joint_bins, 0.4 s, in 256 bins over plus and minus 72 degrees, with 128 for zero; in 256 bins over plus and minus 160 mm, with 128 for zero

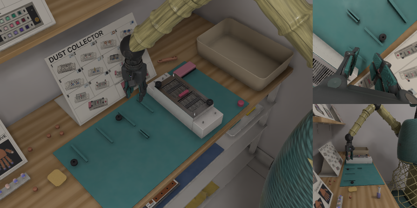R joints 131 -8 15 92 -10 -38 91, 783 -14 110, 0 0 -100, 92 39 0, 40. Torso joints 642. Base. Camera 82 604 1124, 45 -47 -76, -73 -69 0

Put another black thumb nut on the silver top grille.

118 131 141 119 105 123 84 91 128 128 128 128
